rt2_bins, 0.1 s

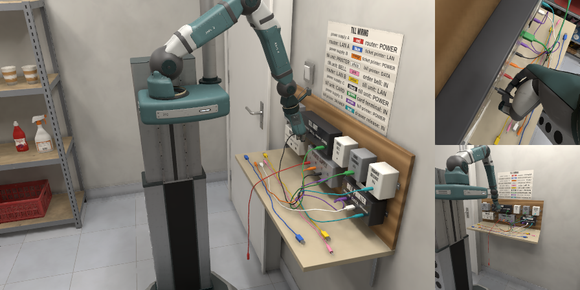R 9 530 1069, -59 35 -73, 77 -3 -64, 1, tips 18 35 106, 19 56 108, 7 45 63. Base. Camera 1279 -109 1664, -89 20 -41, 23 97 -3

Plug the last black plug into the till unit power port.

0 128 130 129 128 128 128 255 128 128 128 128 128 128 128 128 128 128 128 128
